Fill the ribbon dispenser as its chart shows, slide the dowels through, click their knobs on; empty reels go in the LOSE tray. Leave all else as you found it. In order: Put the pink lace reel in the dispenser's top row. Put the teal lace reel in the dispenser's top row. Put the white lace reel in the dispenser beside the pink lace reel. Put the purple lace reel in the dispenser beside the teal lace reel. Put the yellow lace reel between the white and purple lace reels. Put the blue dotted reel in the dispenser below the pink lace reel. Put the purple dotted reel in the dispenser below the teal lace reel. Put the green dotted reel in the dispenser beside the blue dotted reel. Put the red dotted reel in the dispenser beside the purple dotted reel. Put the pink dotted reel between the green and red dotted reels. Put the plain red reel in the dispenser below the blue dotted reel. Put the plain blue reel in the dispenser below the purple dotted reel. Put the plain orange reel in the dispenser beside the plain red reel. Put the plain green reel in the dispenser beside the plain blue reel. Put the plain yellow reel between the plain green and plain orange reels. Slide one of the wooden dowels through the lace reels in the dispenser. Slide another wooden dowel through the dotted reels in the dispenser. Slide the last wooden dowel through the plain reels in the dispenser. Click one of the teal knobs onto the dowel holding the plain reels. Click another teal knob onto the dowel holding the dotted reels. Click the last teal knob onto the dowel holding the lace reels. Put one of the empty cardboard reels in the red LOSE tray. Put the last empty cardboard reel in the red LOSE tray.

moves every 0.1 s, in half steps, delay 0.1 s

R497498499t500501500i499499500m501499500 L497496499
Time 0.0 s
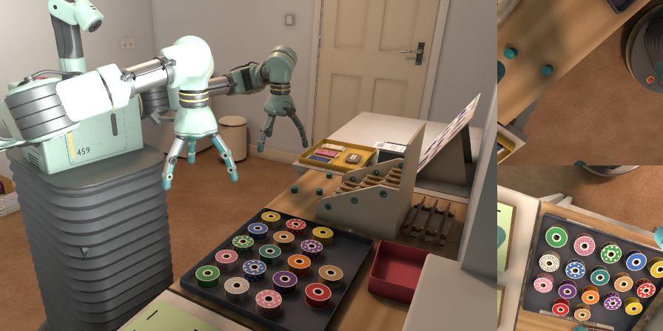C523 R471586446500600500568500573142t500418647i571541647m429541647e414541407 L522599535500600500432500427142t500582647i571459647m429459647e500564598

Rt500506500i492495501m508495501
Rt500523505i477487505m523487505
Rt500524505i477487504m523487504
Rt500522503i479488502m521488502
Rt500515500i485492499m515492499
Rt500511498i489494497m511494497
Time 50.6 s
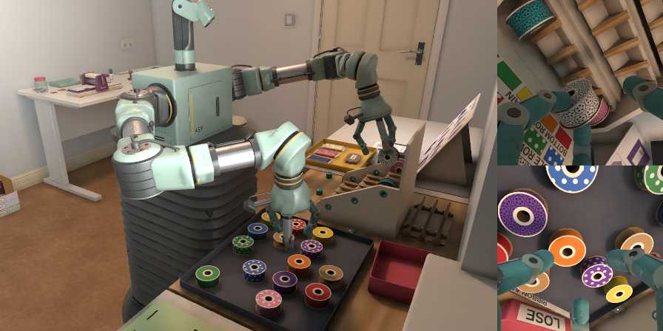C523 R524623439510598517521481596056t500464646i531518647m469518646e448572419 L597596513534593485422537551046t500553647i517492648m481491649e573550593

R475542426470496516500 L528538497
R480532444477496512500 L515534498
R487520463486498508500 L508522497
hold
R496502493497500502500
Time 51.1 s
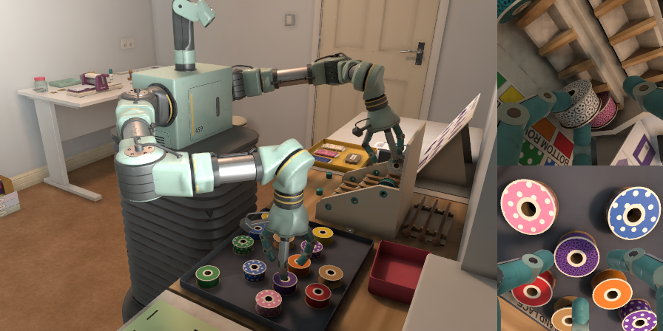C523 R520631426501600501520498598056t500464646i531518647m469518646e449574419 L603602513537592488423537552046t500553647i517492648m481491649e574554590

hold
hold
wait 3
R500496504
hold
hold
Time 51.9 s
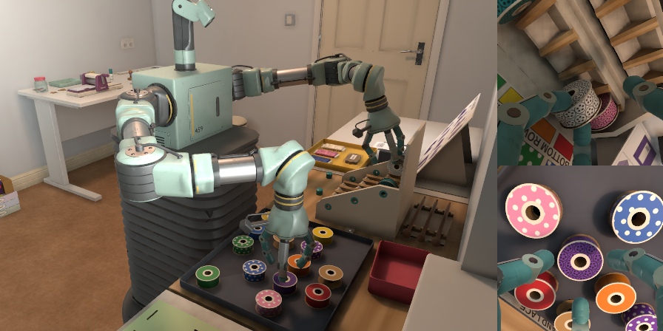C523 R519631425500600500520500598056t500464646i531518647m469518646e449574419 L603603513537592488423537552046t500553647i517492648m481491649e574554590

hold
hold
R498502501 L498500501500498500500
R498508501 L498504501
R499520503 L498512501
R501530502 L497518502500498500500
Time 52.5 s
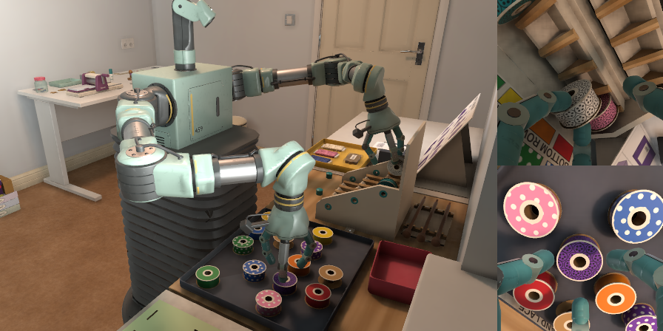C523 R519632425500600500520500598056t500464646i531518647m469518646e449574420 L603603513537592488423537552046t500553647i517492648m481491649e574554590

R501536502 L497522502498498501500
R501538502 L499524503
R499532503 L499520503498498501500
R499522503 L498514501
L498506501500498500500
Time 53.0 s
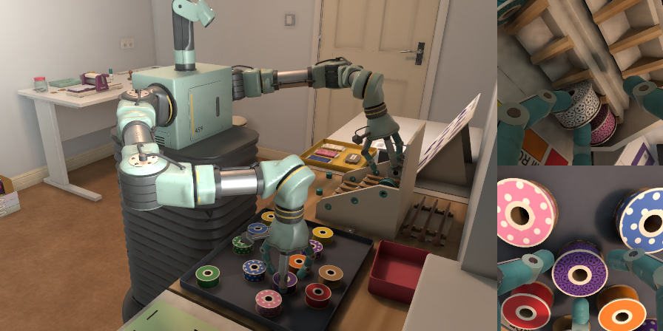C523 R520640425500600500520500598056t500464646i531518647m469518646e449578420 L603608513537592488422537551046t500553647i517492648m481491649e574557590

R498504501
hold
hold
hold
Li504498500m498499500
Li503498499m496498500
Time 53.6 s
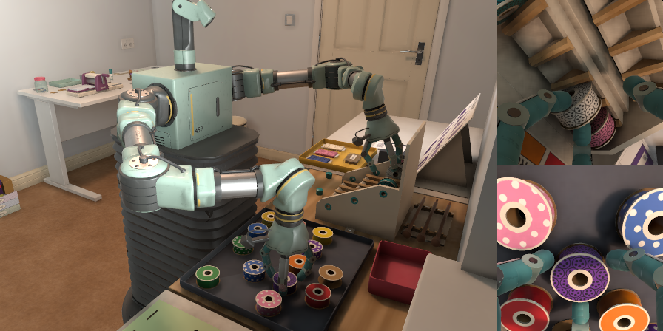C523 R520641425500600500520500598056t500464646i531518647m469518646e449579420 L603609512537592489422537550046t500553647i517492648m480491649e574557589

hold
Li503498500
Li502498500m501499499
hold
Lm501499499
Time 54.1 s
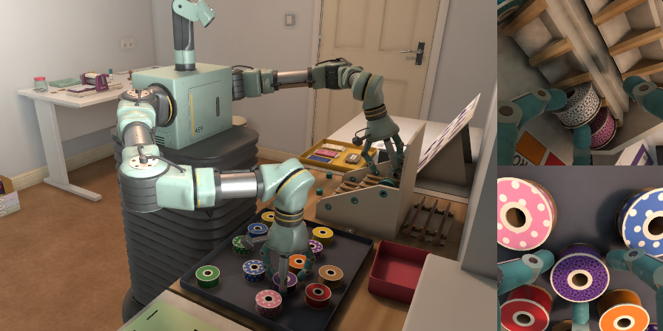C523 R520641425500600500520500598056t500464646i531518647m469518646e449579420 L603609512537592489422537550051t500553647i521489647m478489648e574557589

hold
Lm500499499
hold
hold
hold
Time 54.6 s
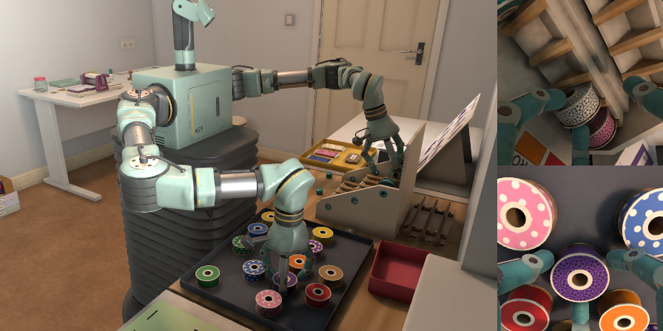C523 R520641425500600500520500598056t500464646i531518647m469518646e449579420 L603609512537592489422537550051t500553647i521488647m479488647e574557589

Rt500505500i496498500m504497500 L495488503
L490476504
R498494501t500505500i496497500 L483454503498500501500
R499488503t500502499i497498499 L472440503495500503500
R498470504t500506498i492495497m508496497 L453438501488500507500
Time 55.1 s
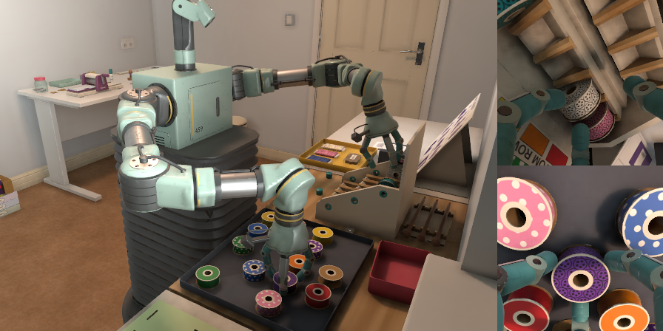C523 R520641425500600500520500598051t500467647i529517647m471517647e449579420 L601605513536592488422537550052t500553647i521488647m479488647e574555590

R501450509502500499500t500510497i487492495m513493495 L432448497480500513500
R507432526507500496500t500511497i486492495m514492495 L410468492471500518500
R514422550515502491500 L395484490463500523500e505520542
R524424581524502485500 L384496487457502526500e507538545
R533430607533504482500 L380500485456502527500
